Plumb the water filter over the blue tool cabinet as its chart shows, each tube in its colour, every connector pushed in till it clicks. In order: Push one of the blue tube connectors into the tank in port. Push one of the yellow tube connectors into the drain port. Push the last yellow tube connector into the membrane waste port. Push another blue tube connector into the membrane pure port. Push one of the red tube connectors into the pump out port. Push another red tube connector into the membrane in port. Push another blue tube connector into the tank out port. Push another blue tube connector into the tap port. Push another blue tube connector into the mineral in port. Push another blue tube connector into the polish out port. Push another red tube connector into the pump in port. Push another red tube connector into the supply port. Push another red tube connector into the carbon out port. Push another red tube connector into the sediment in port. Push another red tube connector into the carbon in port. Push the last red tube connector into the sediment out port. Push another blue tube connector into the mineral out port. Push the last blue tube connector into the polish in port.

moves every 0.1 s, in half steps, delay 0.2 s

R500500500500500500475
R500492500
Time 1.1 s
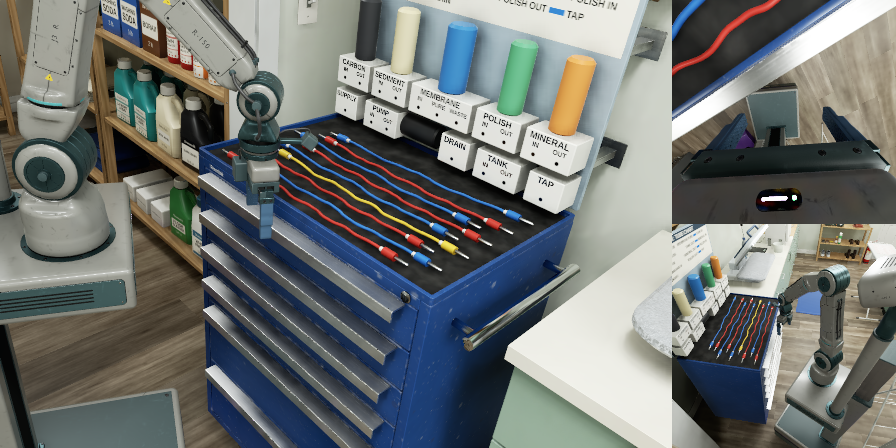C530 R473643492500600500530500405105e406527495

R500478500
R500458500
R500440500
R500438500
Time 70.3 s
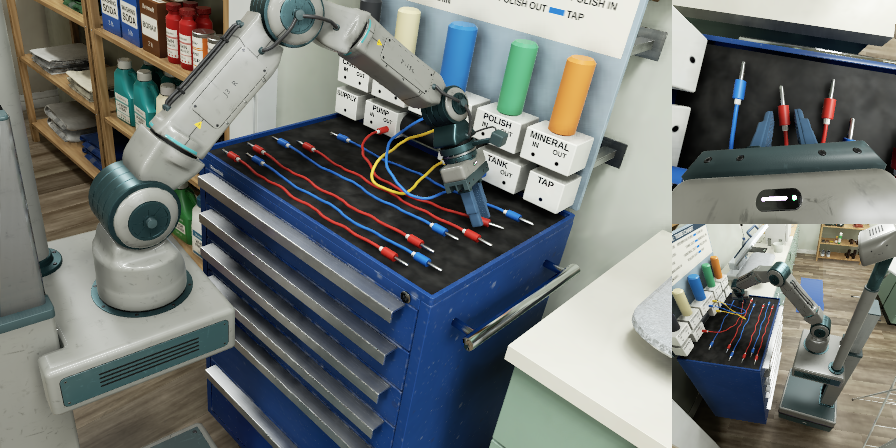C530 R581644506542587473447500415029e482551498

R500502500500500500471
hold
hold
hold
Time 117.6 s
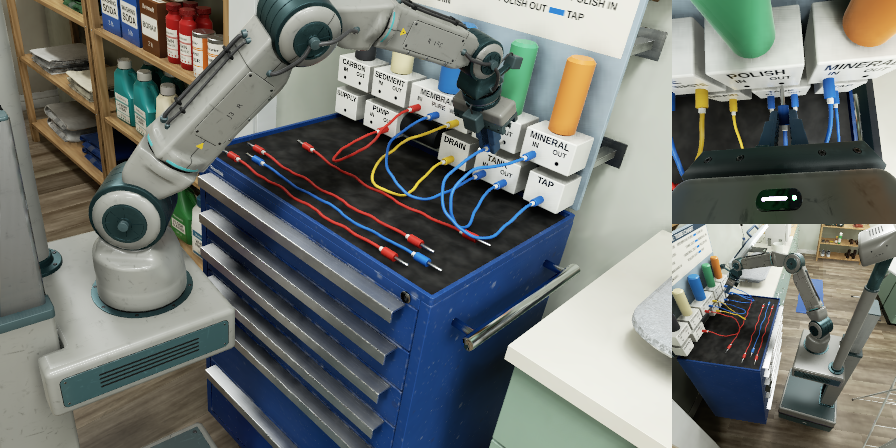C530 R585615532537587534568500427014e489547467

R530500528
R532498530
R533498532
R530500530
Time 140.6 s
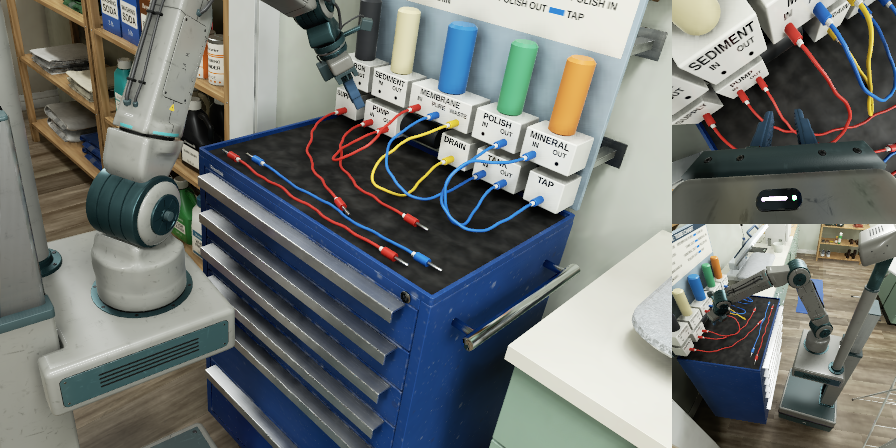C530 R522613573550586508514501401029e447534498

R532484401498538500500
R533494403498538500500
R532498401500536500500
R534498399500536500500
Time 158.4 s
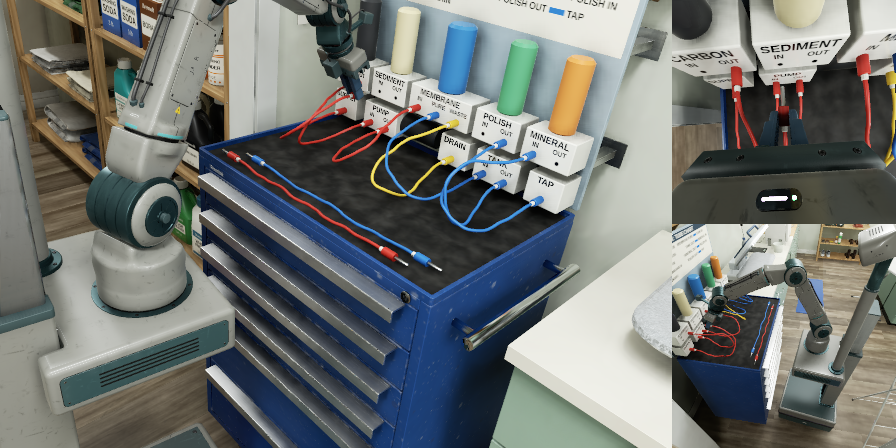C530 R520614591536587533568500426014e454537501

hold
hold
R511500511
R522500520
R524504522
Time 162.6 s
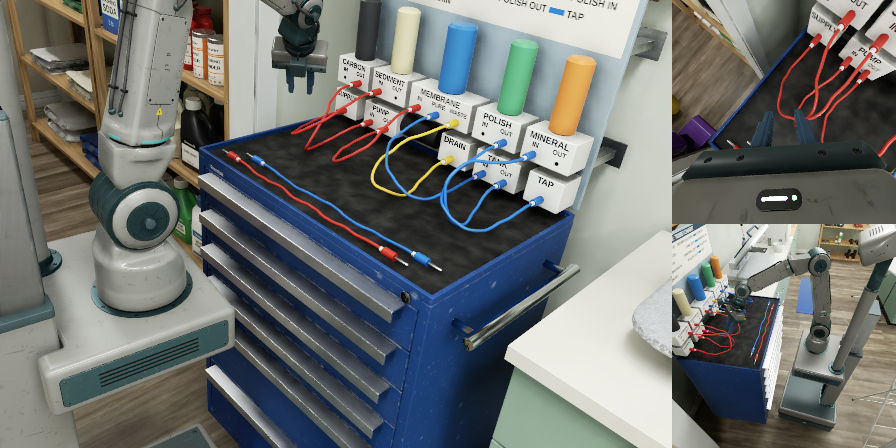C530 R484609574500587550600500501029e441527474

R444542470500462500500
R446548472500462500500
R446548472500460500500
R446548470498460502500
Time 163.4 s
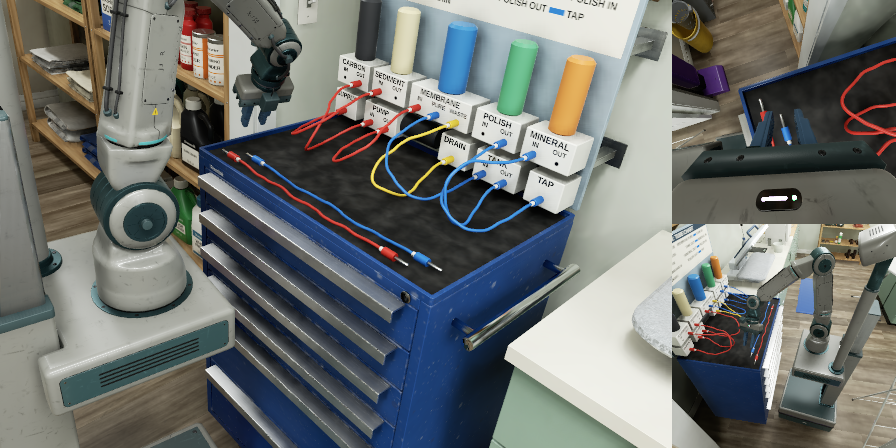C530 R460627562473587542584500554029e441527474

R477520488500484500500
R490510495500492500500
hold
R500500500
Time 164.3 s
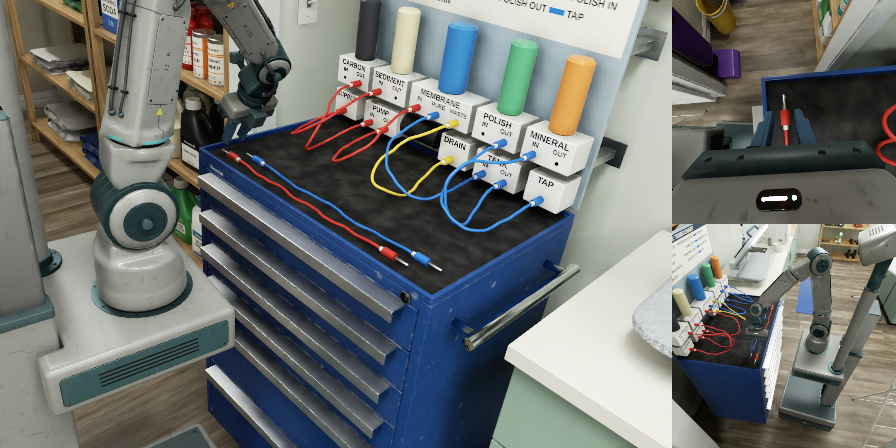C530 R453633559467587537574500568029e443527475

R500540498
R500538498
R500532500
R500520500
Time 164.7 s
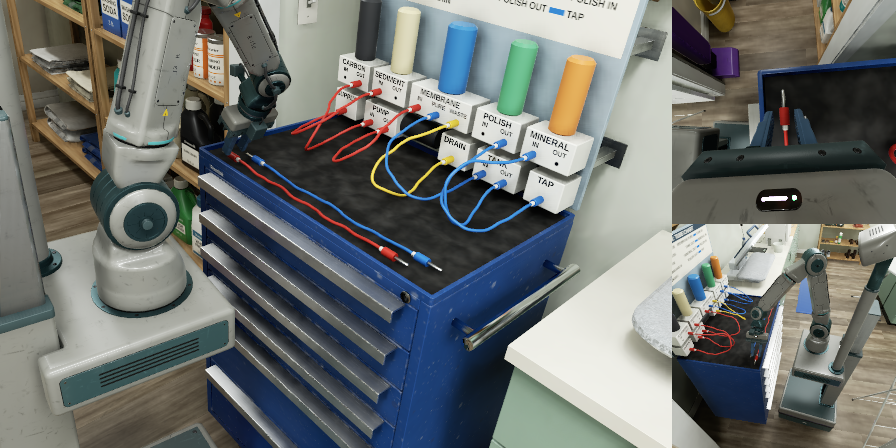C530 R453641558466587537574500568029e448529479

R500514500
hold
hold
R500502500500500500471
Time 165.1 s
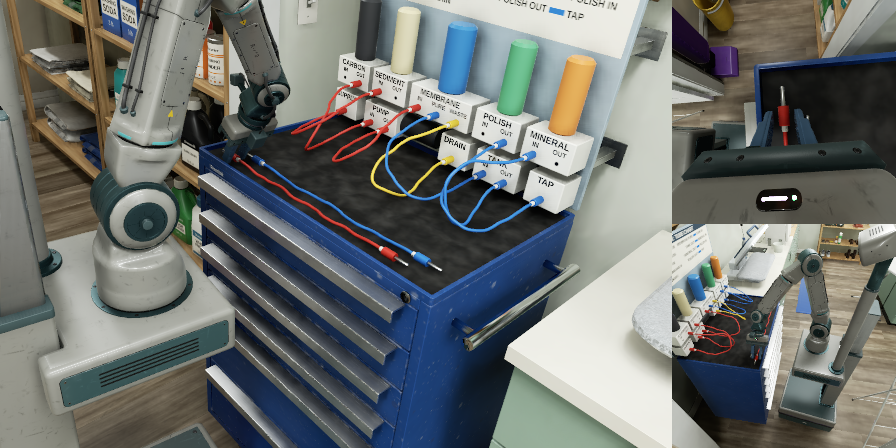C530 R453644558466587537574500568029e451529480

hold
hold
hold
hold
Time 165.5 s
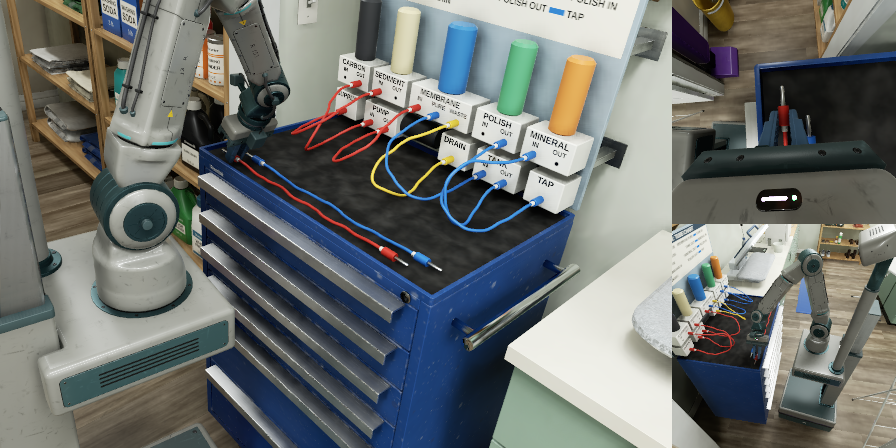C530 R453644558466587537574500568014e450529480

hold
R500494502
R502484502500502500500
R507468508500508500500
R513456513500516500500
R520448523500524500500
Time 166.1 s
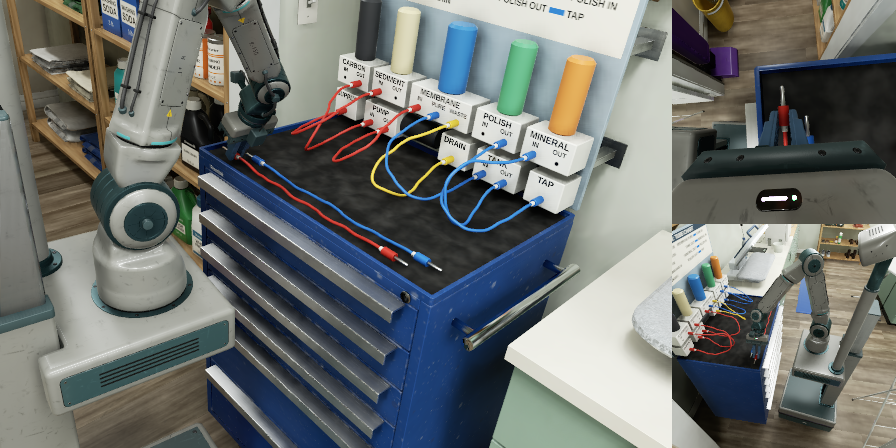C530 R454641559467587538575500566014e448529479

R526446530500532500500
R529446534500538500500
R529448536500540500500
R531446536500540500500
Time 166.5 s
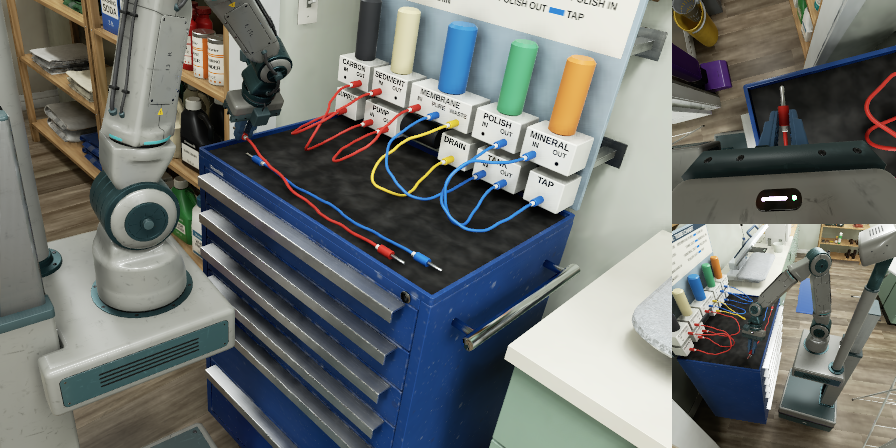C530 R460628566478587545589500545014e442527475

R531446538500540500500
R531446538500540500500
R531448538500538500500
R533452538500540500500
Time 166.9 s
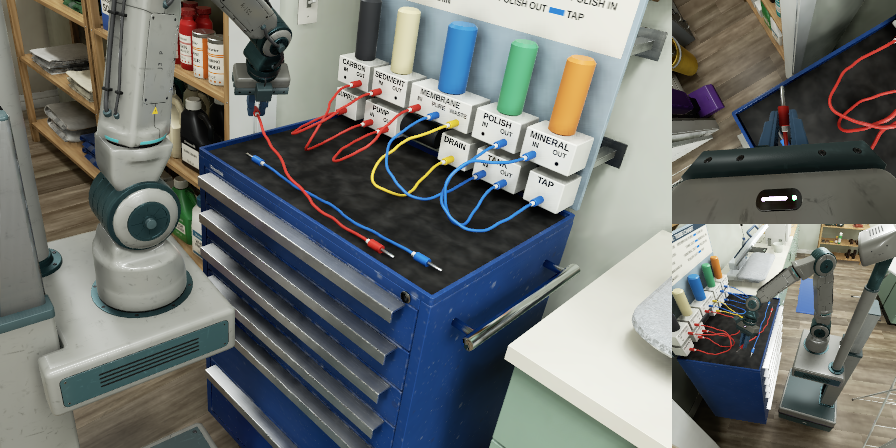C530 R466617573491587549598500517014e438526474

R535460541498540500500
R538472547500540500500
R542482551500540500500
R544492553500540500500
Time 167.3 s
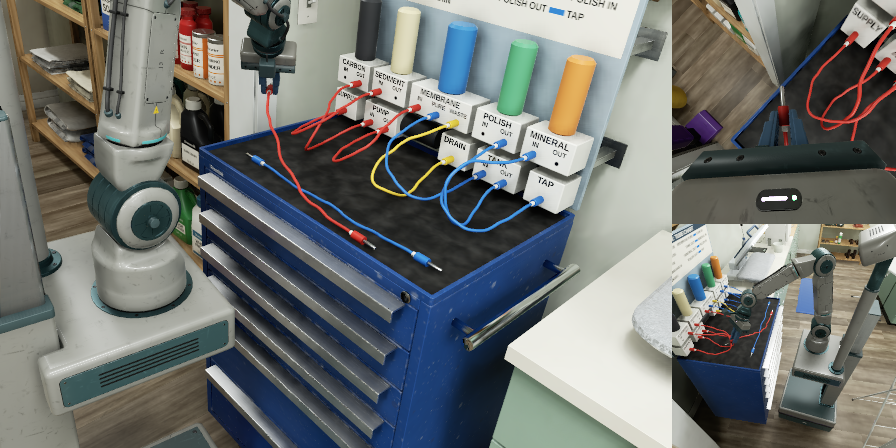C530 R473610581504587549600500493014e439527477

R544498555500540500500
R545500557500540500500
R547498557500540500500
R547498557500540500500
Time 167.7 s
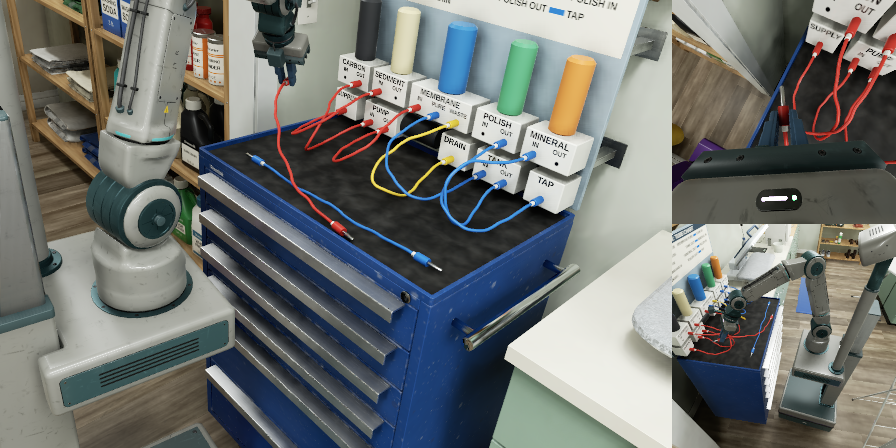C530 R482609593517587546594500465014e445530487

R546502555500540500500
R542508553500540500500
R540516551500538498500
R538522547500532498500
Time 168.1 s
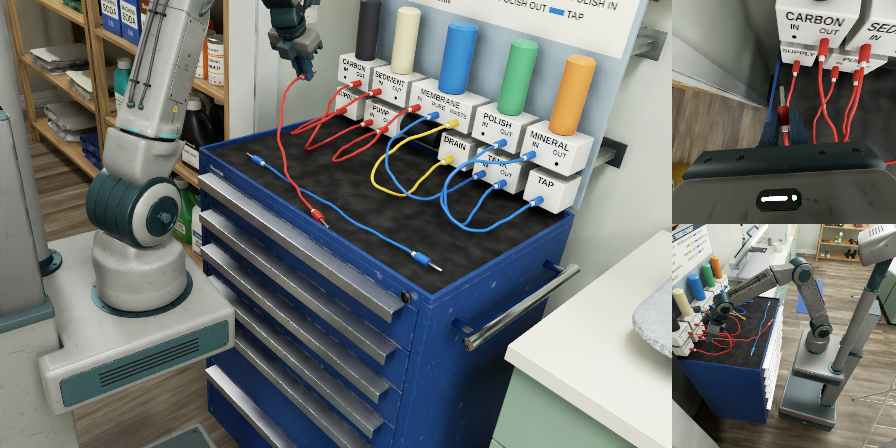C530 R492609604529588539580500440014e448536501

R535524539502524500500
R526516526502512500500
R517508515500504500500
R509502507
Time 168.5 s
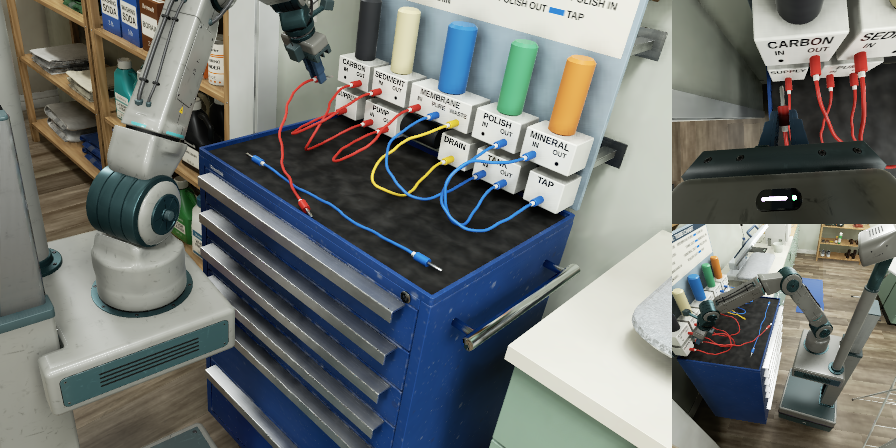C530 R499614613536587533568500426014e450543512

hold
hold
hold
hold
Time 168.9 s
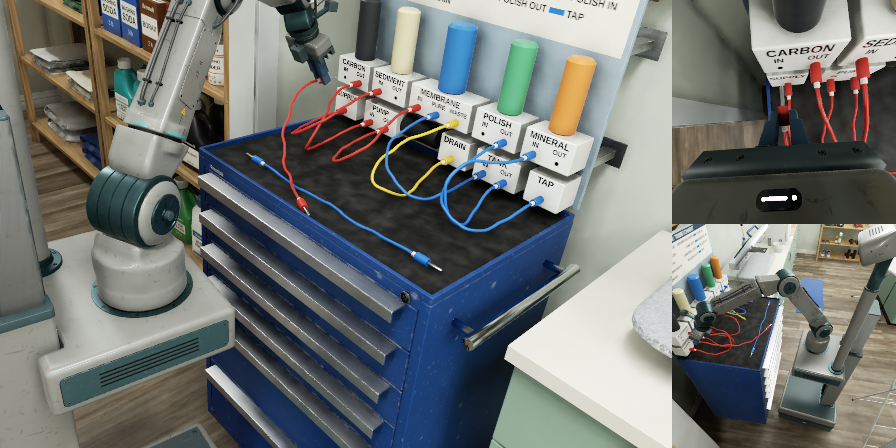C530 R500614614536587533567500426014e451544513

hold
hold
R511502511
R522502522
R526506524
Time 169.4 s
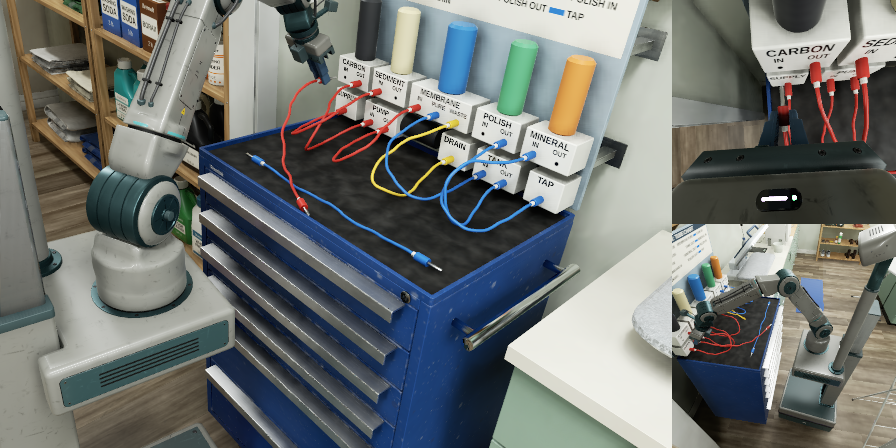C530 R500614614536587533568500426014e451544514

R521506516
R517506513502500500500
R515506515
R522504520
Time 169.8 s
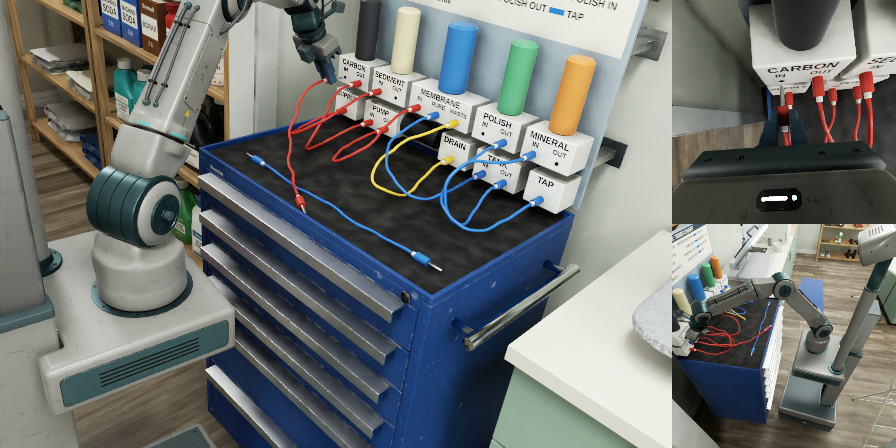C530 R505615618536587533568500426014e454548518

R530500528
R535502531
R530500528
R526502526
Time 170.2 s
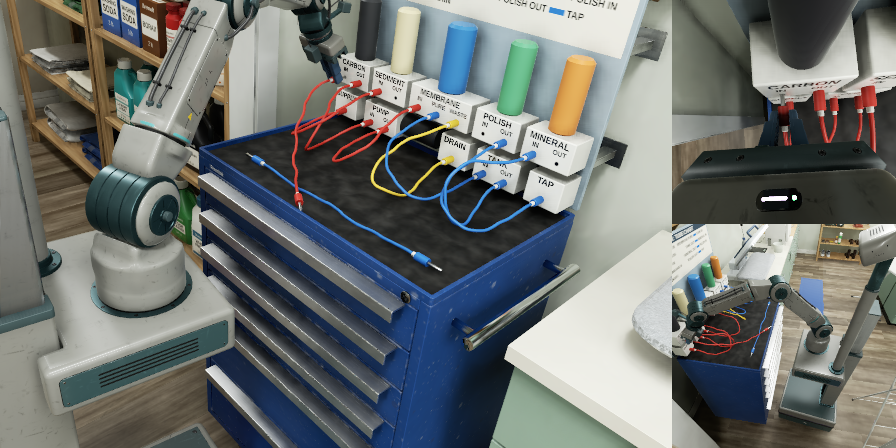C530 R509615622535588532567500426014e457553522

hold
R509500509
R504502504
R502502504
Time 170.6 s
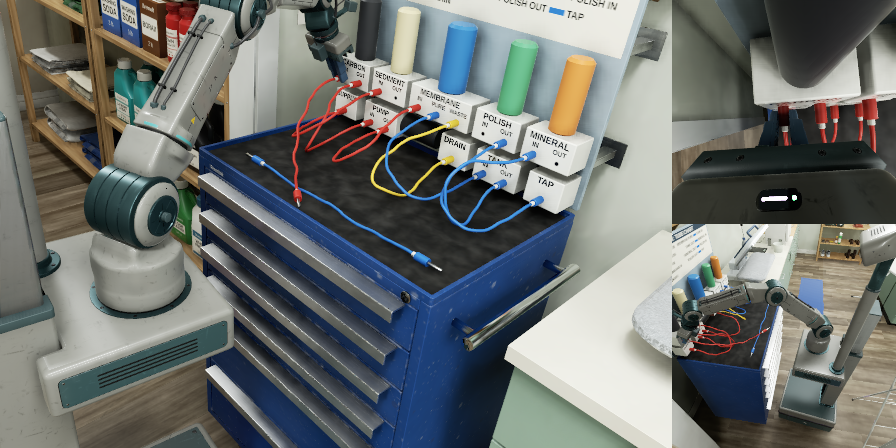C530 R511615624535588532567500426014e459556524

hold
R504500504
hold
R504500504502500500515
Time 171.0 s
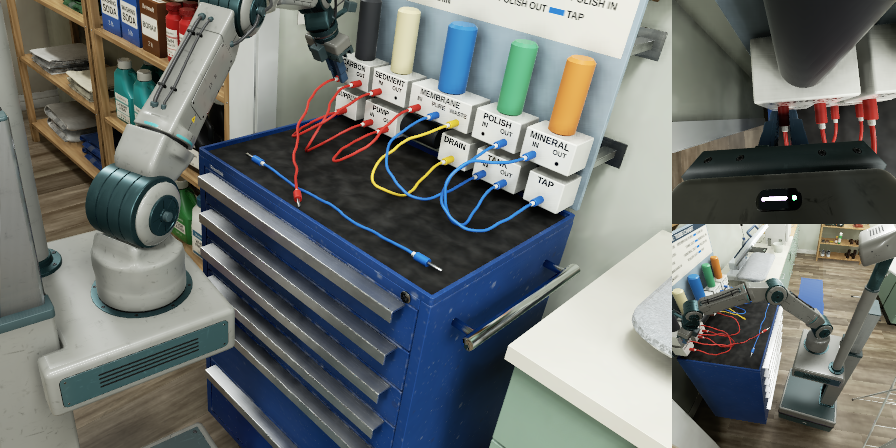C530 R511615624535588533568500426014e458555523

R502500502
R500498500
R492492495
R487480491
R484466481500504500500
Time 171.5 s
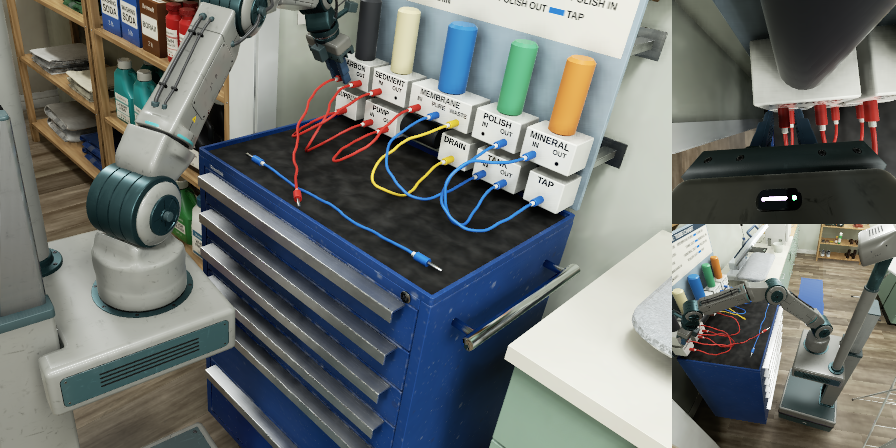C530 R511615624535587533568501426029e458554523

R480458469500508500500
R477466458500516500500
R480480447498526500500
R483492439498534500500
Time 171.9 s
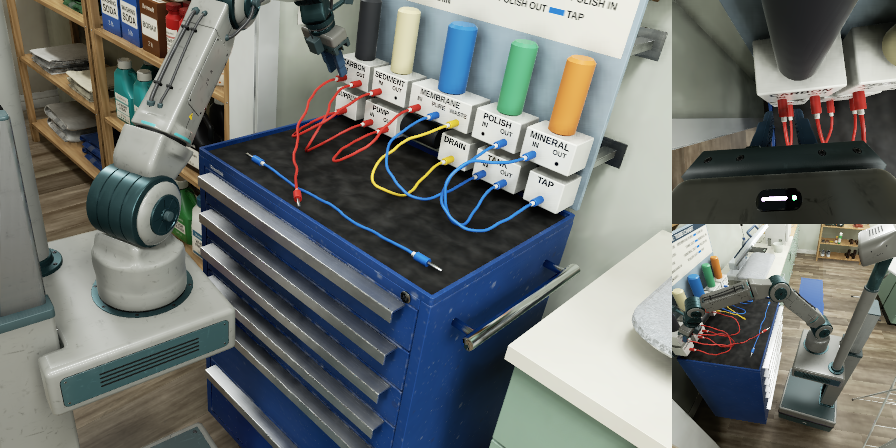C530 R507608619537587532565501424029e454548518

R485498435500538498500
R487500433500540498500
R487502433500540500500
R487502435498540500500
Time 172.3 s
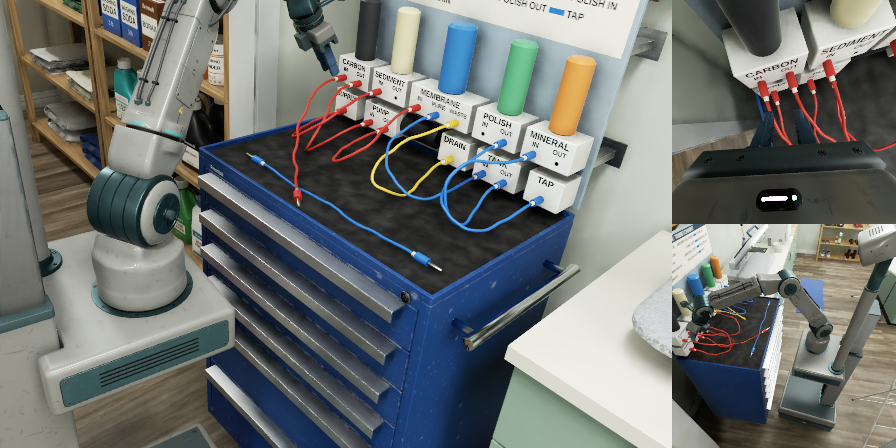C530 R503607605545587520541500409029e446541512

R487502435498540500500
R487504435500540500500
R489504433500540500500
R489504433500540500500
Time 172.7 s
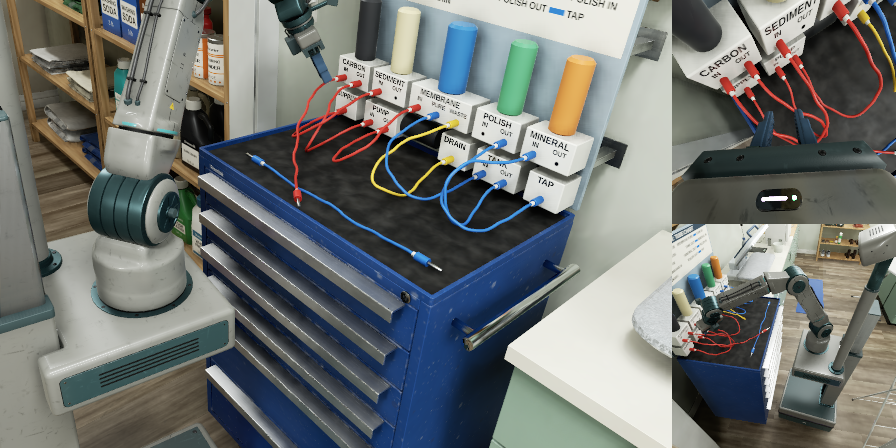C530 R501607593548587508516500401029e441538507

R487504437498540500500
R489506437498540500500
R489508437500538500500
R489512435500538500500
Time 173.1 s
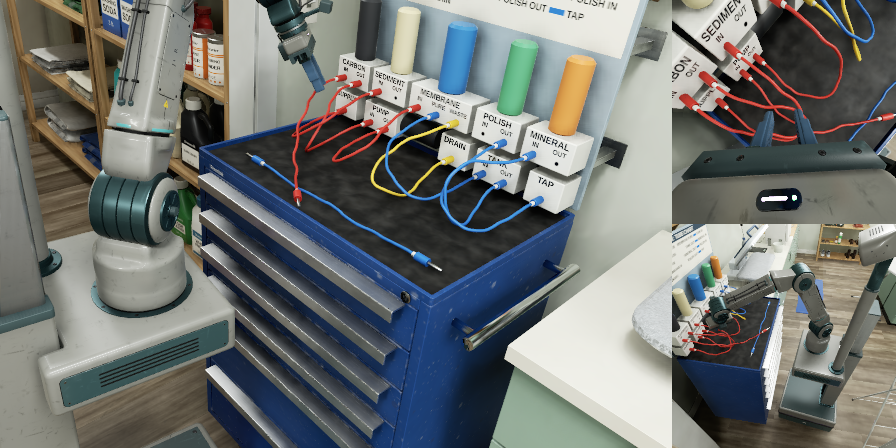C530 R498609577549587492484500401029e438535503

R489516437498540500500
R491522438498540500500
R491526440500540500500
R491528438500540500500
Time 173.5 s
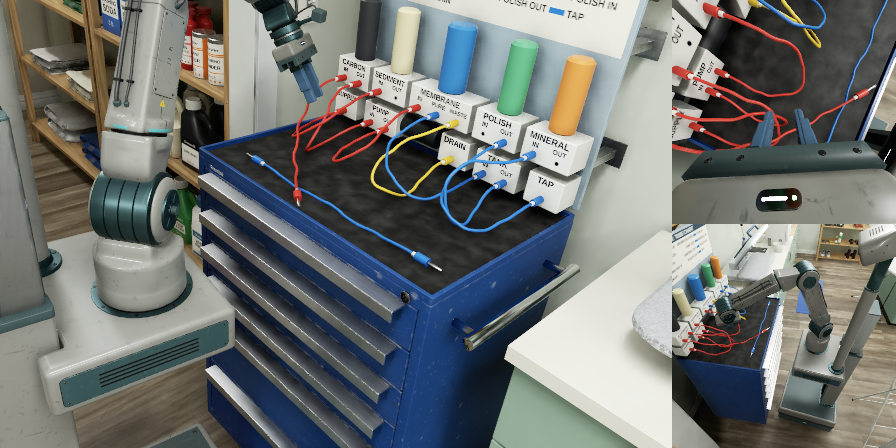C530 R496612564545587479457500410029e436533500

R491528440500540500500
R493528440498538500500
R493528438498538500500
R493528438500540500500
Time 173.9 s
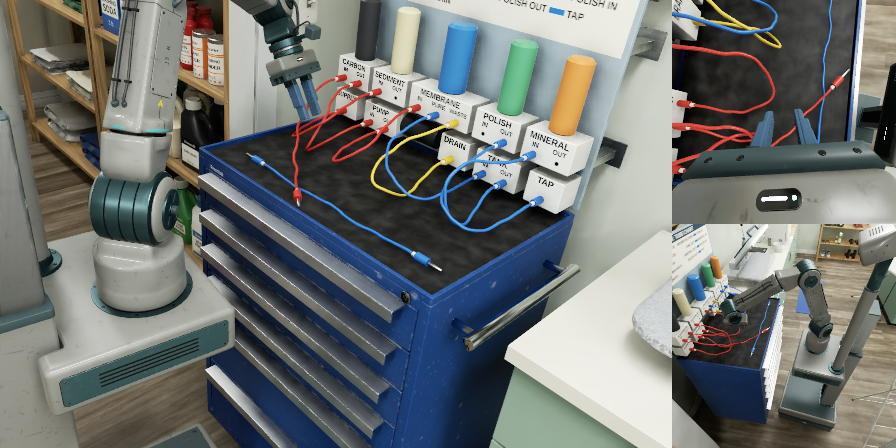C530 R494617553538587469435501424029e436533498

R491528438500540500500
R493526438500540500500
R493528438500540502500
R495528438500540502500
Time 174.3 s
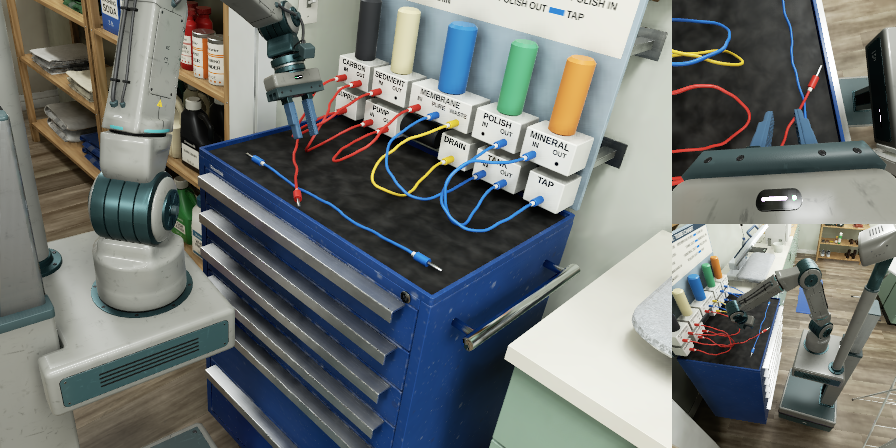C530 R492623540528587459416501445029e437532496

R495528438498538500500
R493526440498536500500
R494524444500534500500
R497518456500526500500
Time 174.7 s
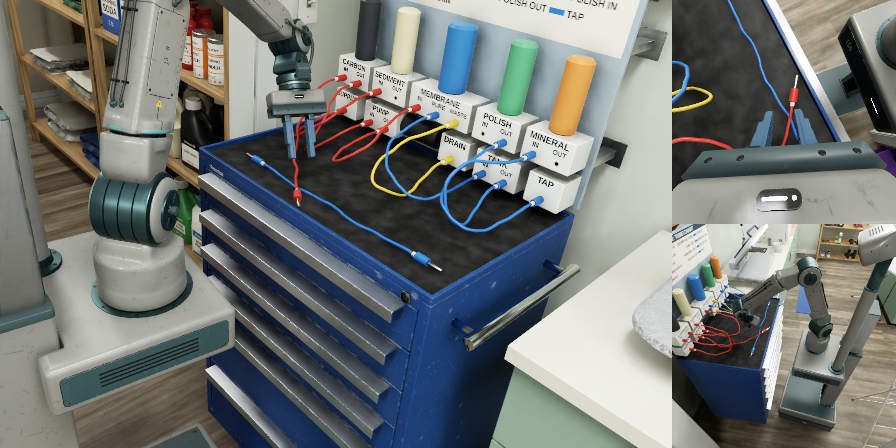C530 R491629527515586452404500471029e438532495

R498512472500518500500
R499506486
R500500496
R500498500500500500500
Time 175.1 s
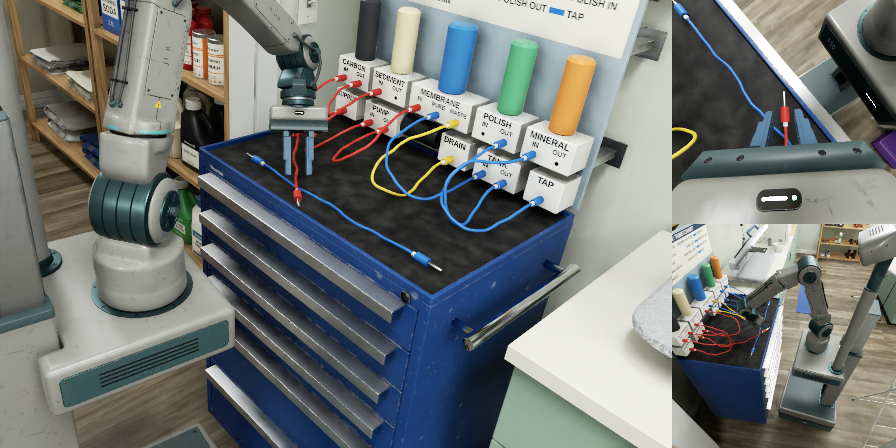C530 R490633519506587450401500488029e439531494

hold
R500502500
R500510500
R500522498
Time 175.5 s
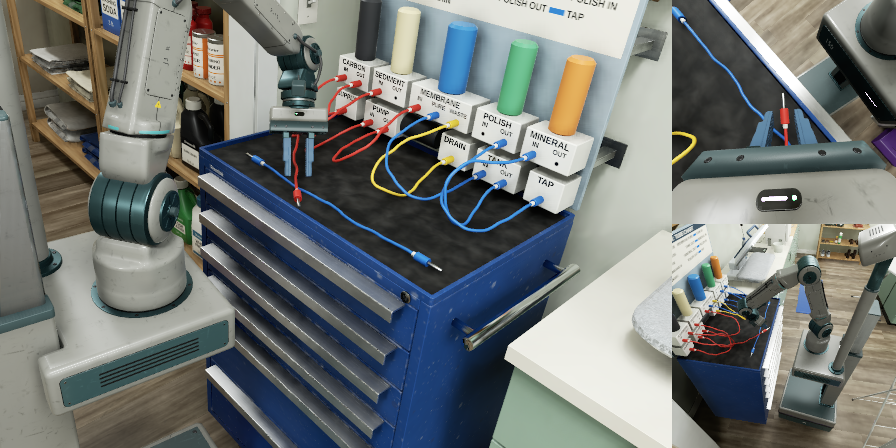C530 R490633519506587450401500488029e439531494

R502534500500502502500
R502542500
R502540500
R500530500
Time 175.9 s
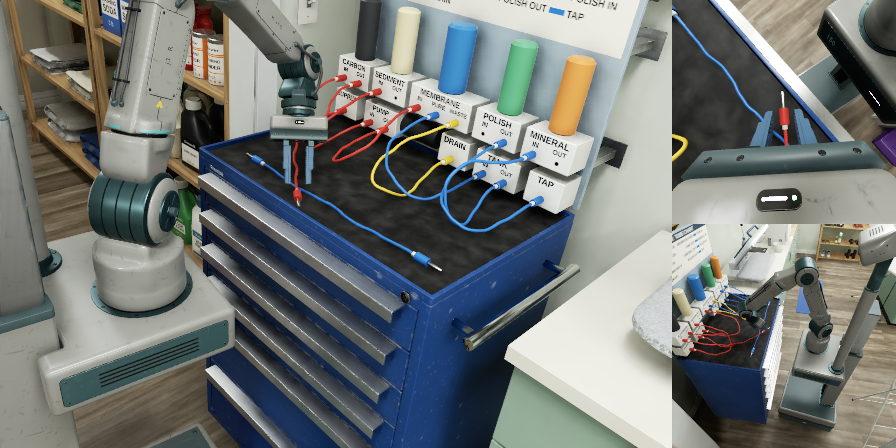C530 R490639519505587450401499489029e441533498

R500520500
R500512500
R500506500
hold
